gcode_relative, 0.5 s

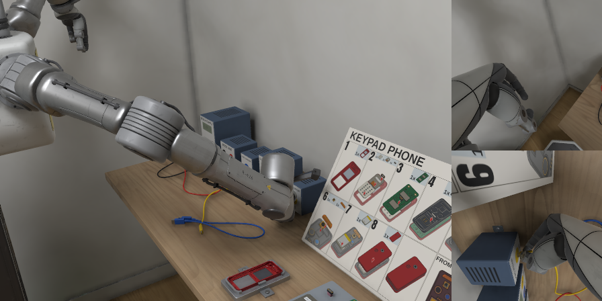R 642 -441 48, 61 75 -26, -22 -16 -96, 0, tips 19 51 130, 16 67 136, 7 49 68, -11 47 60. L 286 128 432, 5 -7 -100, -35 -93 4, 10, tips 17 -32 122, 18 -69 123, 7 -47 80, -11 -43 71. Base. Camera 5 -1395 670, 40 83 -38, 88 -46 -8

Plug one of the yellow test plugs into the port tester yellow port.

T1 G91 G1 X-1.2 Y3.0 Z2.4 A-9.3 B1.6 C-5.6 S0.0
T1 M100 (index) 0.3 -1.0 -1.1
T2 G91 G1 X0.0 Y0.0 Z0.0 A0.0 B0.0 C0.0 S9.9
